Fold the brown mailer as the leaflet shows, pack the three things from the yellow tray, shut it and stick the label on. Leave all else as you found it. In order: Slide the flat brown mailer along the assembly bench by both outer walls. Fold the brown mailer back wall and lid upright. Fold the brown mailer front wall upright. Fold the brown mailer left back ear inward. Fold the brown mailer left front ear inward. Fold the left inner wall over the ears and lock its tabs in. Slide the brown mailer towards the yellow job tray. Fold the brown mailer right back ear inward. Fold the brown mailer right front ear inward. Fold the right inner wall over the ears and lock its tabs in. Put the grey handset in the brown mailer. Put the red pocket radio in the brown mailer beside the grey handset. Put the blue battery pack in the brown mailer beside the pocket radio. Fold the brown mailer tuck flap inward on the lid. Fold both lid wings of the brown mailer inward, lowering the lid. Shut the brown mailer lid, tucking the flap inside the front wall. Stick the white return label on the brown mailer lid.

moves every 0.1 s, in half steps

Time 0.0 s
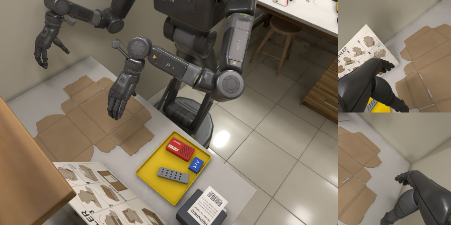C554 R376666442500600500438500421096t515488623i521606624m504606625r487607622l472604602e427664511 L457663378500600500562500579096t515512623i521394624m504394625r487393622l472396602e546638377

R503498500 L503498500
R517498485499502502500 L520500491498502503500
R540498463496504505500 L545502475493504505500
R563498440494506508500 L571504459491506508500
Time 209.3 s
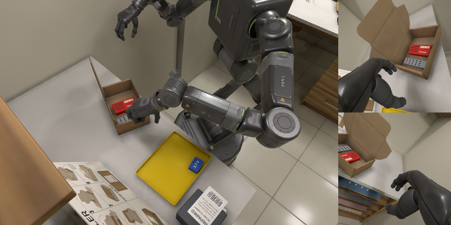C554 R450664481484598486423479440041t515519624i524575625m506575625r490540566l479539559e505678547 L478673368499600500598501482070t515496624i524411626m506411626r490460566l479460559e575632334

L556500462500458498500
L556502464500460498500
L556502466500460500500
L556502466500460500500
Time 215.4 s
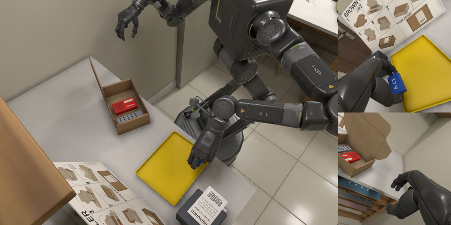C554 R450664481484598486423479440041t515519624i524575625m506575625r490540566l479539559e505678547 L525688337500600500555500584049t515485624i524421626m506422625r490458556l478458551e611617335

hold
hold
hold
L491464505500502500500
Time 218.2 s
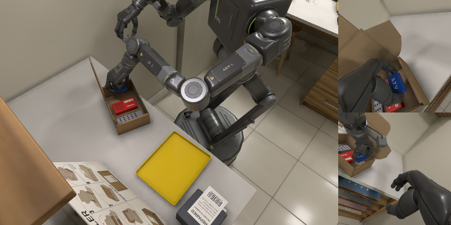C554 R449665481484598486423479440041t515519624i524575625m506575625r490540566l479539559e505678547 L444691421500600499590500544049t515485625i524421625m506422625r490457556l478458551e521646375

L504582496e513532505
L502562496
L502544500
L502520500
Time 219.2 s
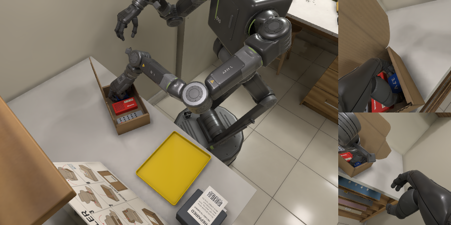C554 R449665481484598486423479440041t515519624i524575625m506575625r490540566l479539559e505678547 L444704421500600500590500544049t515485625i524422625m506422625r490457556l478458551e524652376

L506498497
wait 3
Lt500488498i500505499m499507498
Lt500499500i500501500m500501500
Lt500501500i500499500m500499500
L502498498t500501500i500498500m500498500
Lt500501500i500498500m500498500
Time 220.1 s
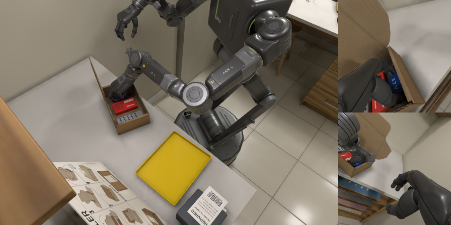C554 R449665481484598486423479440041t515519624i524575625m506575625r490540566l479539559e505678547 L444704421500600500590500544053t515488625i524419625m506420626r490457556l478458551e524652376

Lt500502500i500497500m500497500
Lt500508500i500493500m500493500r500502502l500501502
Lm500493500r500502506l500501503
Lt500505500r500501505l501503504
Lr500501503l501501505
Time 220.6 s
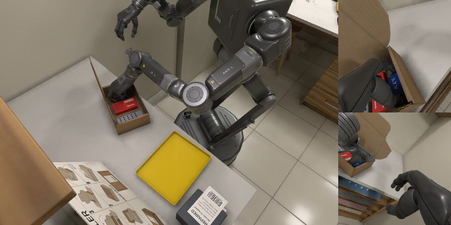C554 R449665481484598486423479440041t515519624i524575625m506575625r490540566l479539559e505678547 L444704421500600500590500544067t515495625i524413625m506413626r490459560l478460554e524652376

Lr500500502l500500503
L502494500r500500502l500500503
L502480500t500499500r500500502
L502454500r500500502
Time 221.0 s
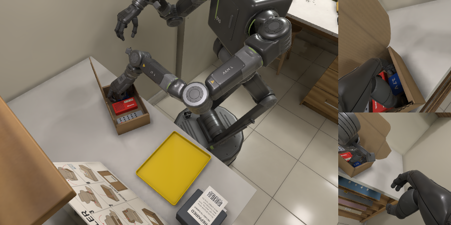C554 R449665481484598486423479440041t515519624i524575625m506575625r490540566l479539559e505678547 L444702421500600500590500544068t515495625i524413625m506412626r490460563l478461558e524652376

L502426498r500500502l501500502
L502400496r500500502e485454486
L509396487506498503500r500500502l500500501e495454473
L522404464513494509500e519468450
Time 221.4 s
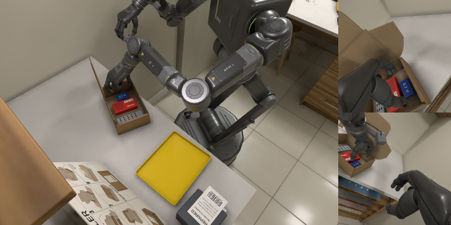C554 R449665481484598486423479440041t515519624i524575625m506575625r490540566l479539559e506678547 L445684420499600501590501544067t515494625i524413625m506412626r490460565l479461560e522644372

R500490486500502500500 L534428441521490514500e548490427
R491474457500504502500 L540450424528488521500
R481460430500506504500 L545472416532486522500
R475450413500508504500 L545478414532486524500
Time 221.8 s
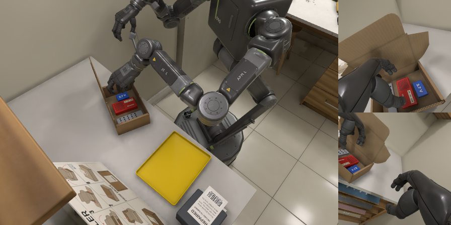C554 R447660473483598486421478442041t515519624i524575625m506575625r490540566l479539559e499677540 L452673406485597518585504552067t515494625i524413625m506412626r490460566l478461560e536645356

R472448408500510504500 L545480418530486523500
R472446408498510504500 L547480421530486523500e611504438
R474444409497510506500 L547480421530486523500
R474444409497508506500 L547478419532486524500
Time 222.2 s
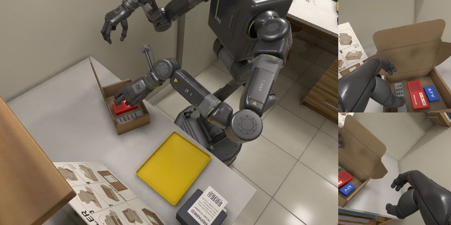C554 R441651457480597486418476447041t515519624i524575625m506575625r490540566l479539559e487669521 L459669392469589534580505560067t515494625i524413625m506412626r490460566l478461560e559646343

R472446408497508506500e460446419 L547480421532488522500
R472446406498508504500e454428441 L545480420530486523500
R472446408497510506500e450410458 L541480420530486523500
R471446412497510506500e455400465 L531480419530486523500
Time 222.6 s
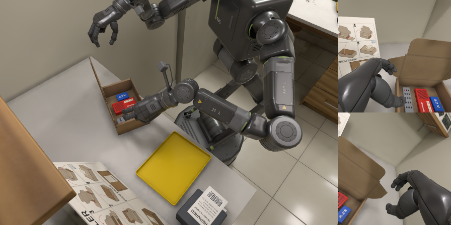C554 R434639434476596487416473454041t515519624i524575625m506575625r490540566l479539559e477654507 L468664373449570549572503570067t515494625i524413625m506412626r490460566l478461560e583642336

R473452411496508504500e464400462 L505482420526488519500
R476462405496506504500e479412448 L458488427517492514500
R482482410498506504500e497442437 L426494440509496507500
R488500422 L424496458
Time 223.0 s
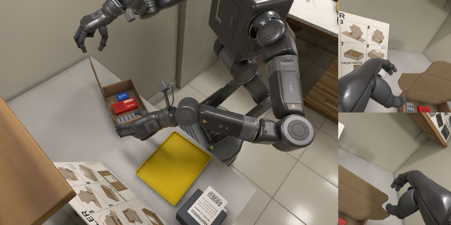C554 R429631417473595487414470458041t515519624i524575625m506575625r490540566l479539559e473636497 L464662359439558555567500574067t515494625i524413625m506412626r490460566l478461560e585641335

R498510447498500500500 L446498476
R502504478 L475496493
hold
L504496504
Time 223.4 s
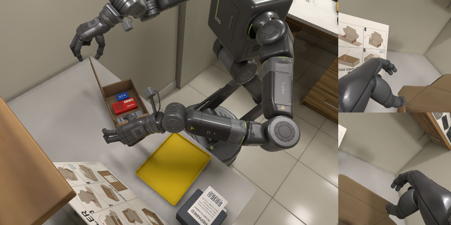C554 R428633407472595487414470459041t515519624i524575625m506575625r490540566l479539559e474635491 L454662354439557555567500574067t515494625i524412625m506412626r490460566l478461560e578643336

hold
R500512502t500504500i500495500m500495500
R500536500
R500554502t500504500i500495500m500495500
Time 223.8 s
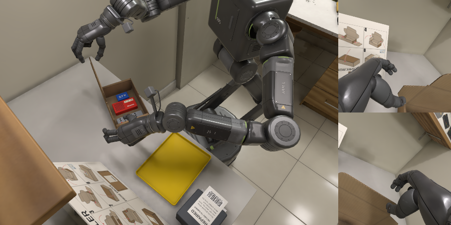C554 R428635407473595487414470459037t515520624i524573625m506573625r490540566l479539559e475637492 L455662354439557555567500574067t515494625i524412625m506412626r490460566l478461560e578643336

R502552504t500503500i500495500m500495500
R502538504t500503500i500495500m500495500
R502518502t500503500i500495500m500495500
Rt500503500i500495500m500495500
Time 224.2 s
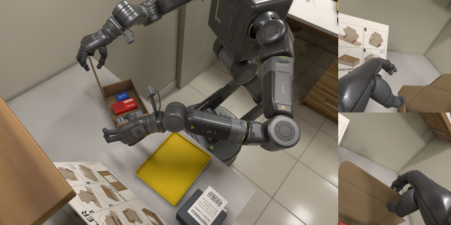C554 R428645407472595487414469459026t515525624i524566625m506566625r490540566l479539559e476642493 L455662354439557555567500574067t515494625i524412625m506412626r490460566l478461560e578643336

Rt500503500i500495500m500495500
Rt500503500i500495500m500495500
Rt500504500i500495500m500495500
Rt500504500i500495500m500495500
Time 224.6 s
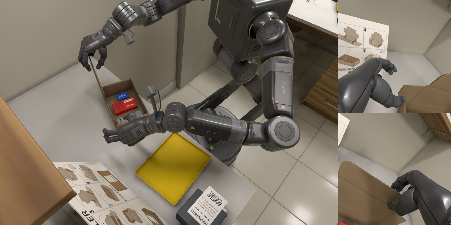C554 R428645407473595487414470459017t515528624i524560626m506560626r490540566l479539559e476642493 L455662354439557555567500574067t515494625i524412625m506412626r490460566l478461560e578643336

Rt500504500i500495500m500495500
Rt500504500i500494500m500495500
Rt499504501i500494500m500495500
Rt499504501m500495500
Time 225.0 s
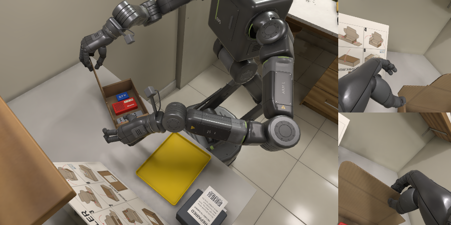C554 R428645407473595487414470459006t515533624i524553626m506554626r490540566l479539559e476642493 L455662354439557555567500574067t515494625i524412625m506412626r490460566l478461560e578643336

Rt500505500
R506500505497500506500t500507499
R515504510492500515500t501508498i499496499m500497498
R525508515487500525500t502520492i497489495m499490494r500501498l500500498
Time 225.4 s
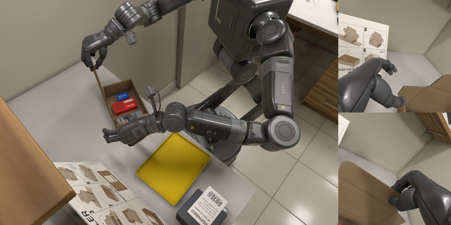C554 R429645407468593485416464460001t515536625i524552626m506551626r490540566l479539559e476645495 L455662354439557555567500574067t515494625i524412625m506412626r490460566l478461560e578643336

R530510519485500531500t504531485i495482492m499484490r500500497
R530516519484500533500t505535482i494481490m499483489l501500497e511544545
R526520517484500535500m499483489r500500497
R521524514484500535500t505533483i496481490r500500497l501501498
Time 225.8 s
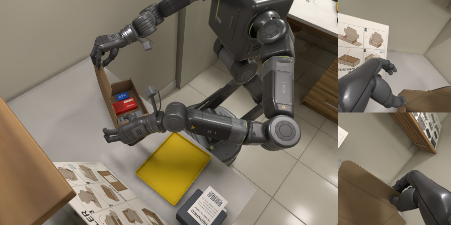C554 R434646410448581475427442465000t515539624i523551625m506551625r490540563l479539557e478654504 L455661354439557555567500574067t515494625i524412625m506412626r490460566l478461560e578642336

R519530512484500535500l500500498
R517534512484500535500m498482489r500500497l500500498
R513540509484500535500
R507544507484502533500t505532483i494481491m498482489r500501497l500501498e525542527
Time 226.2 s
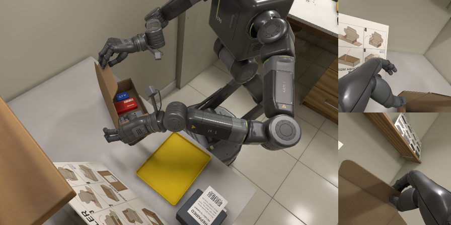C554 R438647412431564466442423472000t515540623i524551626m506551625r490540560l479540554e483663511 L455661354439557555567500574067t515494625i524412625m506412626r490460566l478461560e578642336

R504548504484502533500
R500552504486500533500
R500550502487500531500i493481491r500501498l500501498
R500546502484500533500
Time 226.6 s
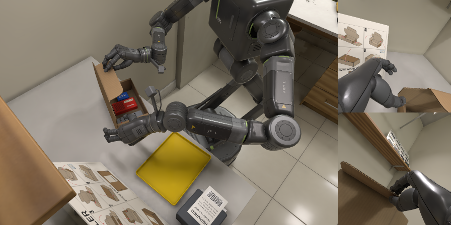C554 R439653413416538460466407484000t515539624i525551626m506551625r490541557l478541552e488670515 L455661354439557555567500574067t515494625i524412625m506412626r490460566l478461560e578643336

R496544502484500533500t504534482m499483490r500501499
R492546499486500533500
R490550497487500531500r499502499
R490550497487500529500
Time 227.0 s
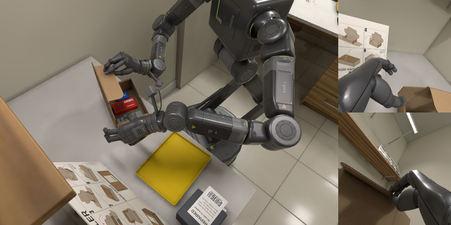C554 R439657412410509457491400497000t515539624i525552626m506553625r490542556l478542551e491673513 L455661354439557555567500574067t515494625i524412625m506412626r490460566l478461560e578643336

R490546497492500521500
R490540497497500512500
hold
hold
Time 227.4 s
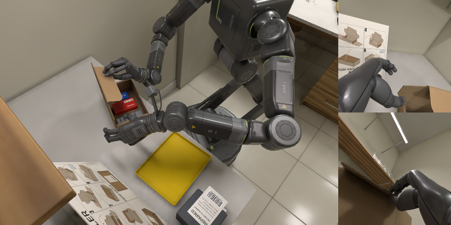C554 R438660412410493457506400504000t516541623i526554627m506555626r490543556l478542551e492674508 L455661354439557555567500574067t515494625i524412625m506412626r490460566l478461560e578643336

hold
R502508502507500487500t503525488i494482493m499482491 L498500502t500499500i500502500m500502500
R508492505512500481500t501510496i498493498m500493497e495500528 L500500502t500493500i500505500m500508500
R511478507512500477500t500499500i500501500m500501500e495498532 L502498502t500490500i500505500m500505500
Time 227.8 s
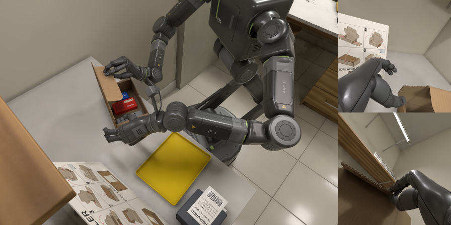C554 R439659412410497457502400502000t516541623i526554627m506555626r490543556l478542551e492674511 L455661354439557555567500574066t515494625i524413625m506413626r490460566l478461560e579643336

R515470510512500479500t500499500i500502500m500502500 Lt500496500i500505500m500505500
R529462515510500481500t500499499i501505500m500503500 Lt500497500i500505500m500505500
R538462520508500483500t500498500i500502500m500503500 Lt500501500i500501500m500501500
R539462526506498483500t500495500i500507500m500505500r500499501l500500501 Lt500490499i499504500m500505499r500500499l501500499
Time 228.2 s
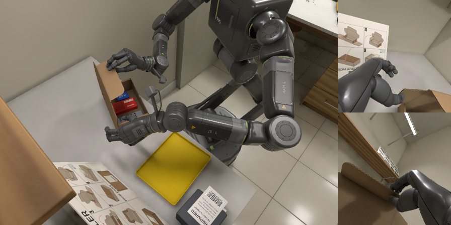C554 R444653414411515457487401494004t516539623i526558627m506558627r490543556l478542551e492674516 L455661354439557555567500574052t515487625i524420625m506421626r490460566l478461560e579642336

R533466532502498478500t500489501i499510499m500510499r500498504l500499504 Lt500499500i500502500m500501500r500500501l501500500
R508478535497496474500t500484501i498513499m500513499r500499503l500499503 Lt500494499i500504500m500504499r500500499
R482494536491492469500t500481501i499515499m500515499r500499506l501498505e494492534 L500498502t500502500i500501500m500499500r500500501
R468506535489492467500i499511499m500511499l501500503e490488537
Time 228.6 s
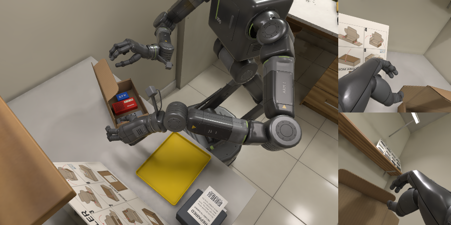C554 R446649421417530454469405494033t516523624i525571626m506571626r490541560l478540555e492674523 L455661354439557555567500574044t515482624i524423625m506423625r490460566l479461560e579642336

R464506534488492464500r500500504l500500503 Li500499500m500499500
R466506535488492464500r500500502l500500502
R466506537490492465500m500501500r500500502
R466508537490490465500
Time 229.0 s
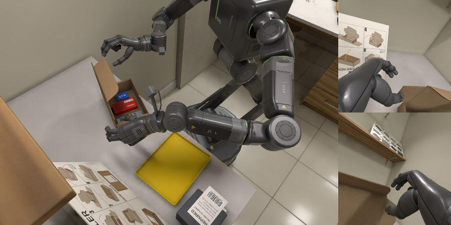C554 R440651426427544447449414499047t515516624i524578625m506578625r490541564l478540558e491672530 L455661354439557555567500574047t515484624i524422625m506422625r490460566l479461560e579642336

R464508536488490464500r500500502l501500501
R464508534488492464500r500499501e488472539
R464508534488492464500r500499501
R464508532488492464500l500499501
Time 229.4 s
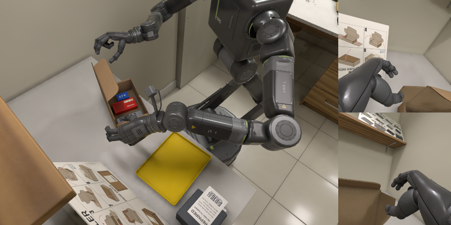C554 R432654434447557437426432502047t515515624i524578625m506578625r490540566l479540559e489666539 L455661354439557555567500574047t515484624i524422625m506422625r490460566l479461560e579642336

R465510530490492465500
R465508524490492465500
R466508518488492464500
R469510509488490464500
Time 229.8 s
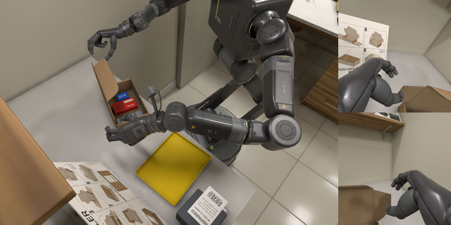C554 R426657438466563430412453501047t516515624i524578625m506578625r490540566l478539560e486661544 L455661354439557555567500574047t515484624i524422625m506422625r490460566l479461560e579642336

R469510505488492464500
R472510503490492465500
R472510503490492463500
R470510503490490465500e478462502
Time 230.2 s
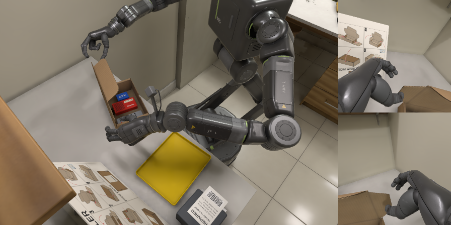C554 R420659438487563423403478499047t515515624i524578625m506578625r490540566l478539560e483655545 L455662354439557555567500574047t515484624i524422625m506422625r490460566l479461560e579642336

R472510501487492466500e480464500
R476508501489494471500e484474496
R482504502492494477500
R492502501495496487500
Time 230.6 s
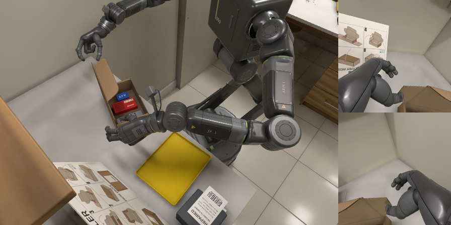C554 R415661438502558419400497495047t516515624i524578625m506578625r490540566l478539560e479649545 L455661354439557555567500574047t515484624i524422625m506422625r490460566l479461560e579642336

hold
hold
hold
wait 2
L502498504
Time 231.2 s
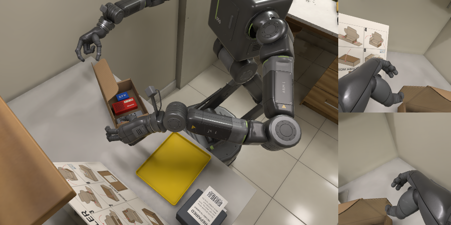C554 R415662438505557418400500494047t516515624i524578625m506578625r490540566l478539560e479649544 L455661354439557555567500574047t515484624i524422625m506422625r490460566l479461560e579642336

hold
L502498504
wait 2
R507506491t499505500i500495500m500496500 L495506513t500495500i500505500m500504500
R512514481 L489514523
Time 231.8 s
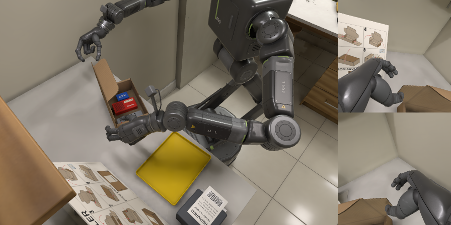C554 R415662437505557418400500494046t515516624i524577625m506577625r490540566l478539560e479649544 L455662356439557555567500574045t515483624i524423625m506423625r490460566l479461560e578643336

R513520475t500505500m500496500 L487520529t500495500i500505500m500504500
R513520475t500504500i500495500m500496500 L487518529t500496500i500505500m500504500
R515520475t500504500m500496500 L489518529t500496500i500505500m500504500
R514516477t500504500i500495500m500496500 L489516527t500496500i500505500m500504500
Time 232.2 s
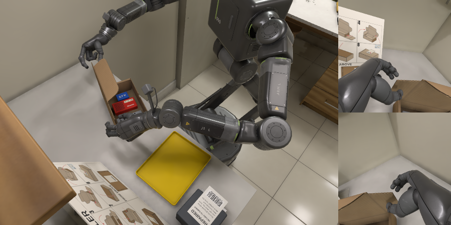C554 R417666432505557418400500494035t515521625i524571625m506572625r490540566l478539560e479653540 L452666360439557555567500574035t515478624i524429625m506428625r490460566l479461560e575648339

R509508487t500505500i500495500m500496500 L494510517t500496500i500505500m500504500
R504502496t500505500m500496500 Lt499496500i500505500m500504500e496498500
Rt500505500i500495500m500496500 Lt499496500i500505500m500504500
Rt500505500i500495500m500496500 L502496502t500496500i500505500m500504500
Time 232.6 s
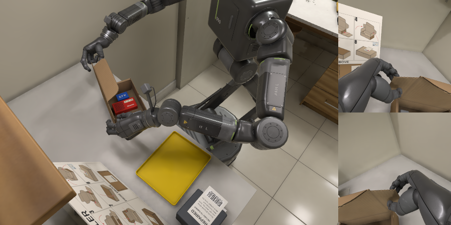C554 R418668430505557418400500494023t515528625i524565625m506567625r490540566l478539560e480654538 L451668363439557555567500574023t515473624i524436625m506433625r490460566l479461560e574648339

Rt500505500i500495500m500496500 Lt500495500i500505500m500504500
Rt500505500i499495500m500496500 Lt500496500i500505500m500504500
Rt500505500i499495500m500496500 Lt500496500i500505500m500504500
Rt500505500i500495500m500496500 Lt500495500i500506500m500504500
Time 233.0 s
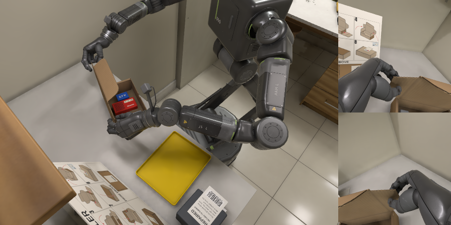C554 R418668430505557418400500494012t515533625i524559625m506562625r490540566l478539560e480654538 L451668363439557555567500574013t515468624i524442626m506438625r490460566l479461560e574648339

Rt500505500i500495500m500496500 Lt500495500i500506500m500504500
R502498502500502500500t500505500i500495500m500496500 Lt500495500i500506500m500504500
R510500503502512500500t500505500i500495500m500496500 L507498507500490500500t500495500m500504501
R519502506500524500500t500501500i500496500m500496501 L515500514500478500500t500495500m500504500
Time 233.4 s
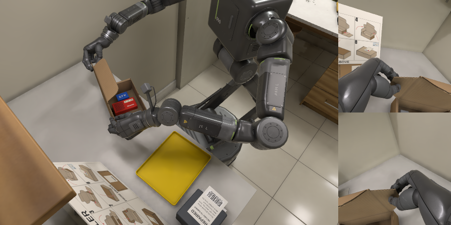C554 R418668430504557418400500495003t515538625i524554626m506558625r490540566l478539560e480655538 L451668363439557554566500575003t515463625i524447626m506442625r490460566l479461560e574649339

R527500507500532500500t500507498i499497499m500497499 L520500518500468500500t500500499m500505500
R529500507500538500500t502520491i497491495m499491494r500500498l501501498 L522502520500462500500t501493498i499506498m500504498r500500499
R528500503500540500500t504532483i496486492m499485490r500500497e519538470 L520502524500460500500t502479491i497512495m499510494r500500497l500500498
R528500499500540500500t506534482i496484492m499482490l501501497e516534462 L515502526500460500500t504467484i495517492m499515491l500500497
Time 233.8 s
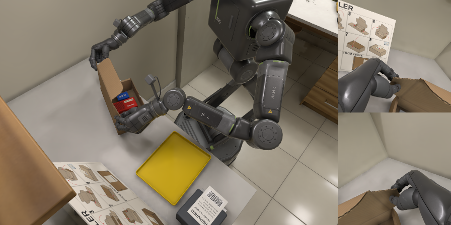C554 R423669431482558420402500522000t514542623i523552625m506558625r490540564l479540558e485663534 L455669366427557536544500590000t515461624i524450626m506444626r490460565l479461559e573658344

R528500497500540500500t506531483m499481490r500500497e515530453 L513500528500460500500t505464481i494517492m499517490r500500497
R531502493498538500500t507530484m499481489r500500497l501500498 L513502532500460500500i494517492m498517490r500500497l501500497
R544506483498538502500l500500498 L513504548500460502500t506467482i494518491r500500497
R558510470496538504500r500500497l500500498 L511512564499462506500t508467483r500500497l501499498
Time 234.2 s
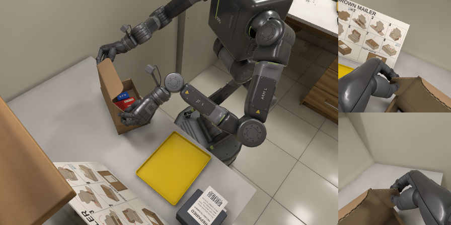C554 R428669431460557428412500548000t514543623i525552625m506557625r490540561l479540556e488670524 L457669370419557514517500599000t513459623i525449626m505445625r490460561l479461556e566667353

R566522463487530507500i494482491m499482490l500500498 L512524576500470514500t507468483i493519491r500500497l500500498e465554565
R566538467481522512500i493479490m499486493r500501497l500501498e546546463 L516542572501480524500i492522489m499514493l500500498e494552558
R562562486474510517500i493478489m499489494l500501498e556550506 L528564559501490530500m499511494r500499497l500500498e536550540
R557580498474500519500t503532482i495479490m498487493r500501498l500501498e560550537 L533582548503500532500i493523489m498514492l500499498e563544527
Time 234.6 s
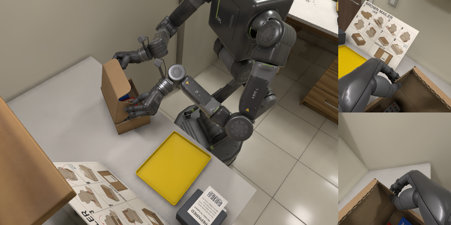C554 R439674428441543431424499565000t518542623i525557627m508556624r490541558l478541553e497679517 L462674380409542497497501600000t518459624i525444627m508446624r490460558l479461553e565677363

R542582504478492514500e552536544 L529582531503508525500e567530515
R522566504487492509500e532520536 L516566516502510514500e555522512
R508542501494492501500r500501499l500501499 L505538509501508506500m497518490r499499499l500499499
L499522506
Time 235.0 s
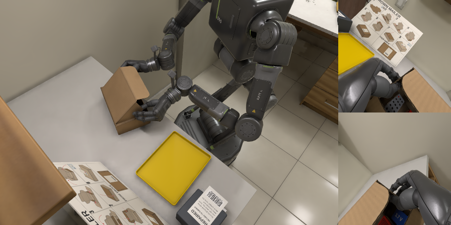C554 R445684430438528427423499564000t517542623i524557626m500556624r490541557l478541552e505684524 L467685383404527497498501600000t518459623i525444627m509444625r490459557l479460552e576682367

R501516494
Rt503531483m505485492r500501499 Li493524489r500498499l500499499
R496500500500500500500
hold
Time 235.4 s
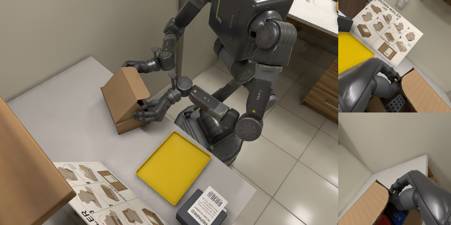C554 R445685430438528427424499564000t519542623i524557626m506556624r490542556l478542551e505685524 L468685383404527497497502600000t518459624i526444627m507445625r490457556l478458551e576682367

Rt500532483i496479491m497485493 L495510506
hold
hold
R498500500500500500500
